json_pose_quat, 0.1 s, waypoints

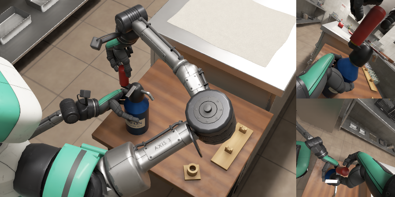R 459 -140 264, -16 -26 -95, 54 78 -31, 36, tips 15 21 125, 23 72 125, 6 73 125, -10 41 66, -21 39 60. L 447 -191 100, -1 -95 -31, -100 1 0, 68, tips 16 -7 124, 22 -88 125, 4 -90 125, -12 -91 121, -26 -91 108. Camera -235 -449 1135, 57 19 -80, 31 -95 0
{"right": {"position": [0.459, -0.140, 0.264], "rotation": [0.039, -0.293, -0.943, 0.151], "gripper": 0.036, "thumb": [0.015, 0.021, 0.125], "index": [0.023, 0.072, 0.125], "middle": [0.006, 0.073, 0.125], "ring": [-0.010, 0.041, 0.066], "little": [-0.021, 0.039, 0.060]}, "left": {"position": [0.447, -0.191, 0.100], "rotation": [0.417, 0.571, -0.574, 0.413], "gripper": 0.068, "thumb": [0.016, -0.007, 0.124], "index": [0.022, -0.088, 0.125], "middle": [0.004, -0.090, 0.125], "ring": [-0.012, -0.091, 0.121], "little": [-0.026, -0.091, 0.108]}}

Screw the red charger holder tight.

{"right": {"position": [0.459, -0.139, 0.263], "rotation": [0.019, -0.153, -0.976, 0.153], "thumb": [0.014, 0.021, 0.125], "index": [0.023, 0.071, 0.125], "ring": [-0.010, 0.041, 0.065]}, "left": {"rotation": [0.417, 0.575, -0.570, 0.412], "gripper": 0.053, "thumb": [0.019, -0.055, 0.112], "index": [0.020, -0.062, 0.122], "middle": [0.004, -0.075, 0.123], "ring": [-0.012, -0.083, 0.121], "little": [-0.025, -0.091, 0.109]}}
